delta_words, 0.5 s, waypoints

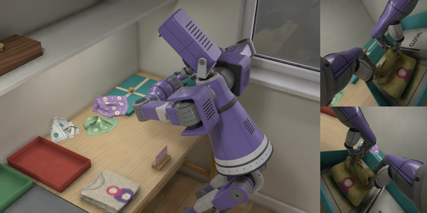R 62 1192 1939, -15 99 1, -98 -15 9, 4, tips 17 33 125, 22 52 126, 7 52 127, -12 47 122. L 10 1192 1858, -8 99 12, 53 14 -83, 0, tips 18 -34 124, 22 -49 125, 8 -48 125, -12 -47 122. Base. Camera 1281, 0 55 83, 100 0 0

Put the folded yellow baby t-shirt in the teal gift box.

R left 11 down 8 away 7 tipaway 0 close 4t502536484i497478489m498487493r500500500 L left 11 down 9 away 6 tipaway 0t501467484i497518491m497510494r500500500 B500500500
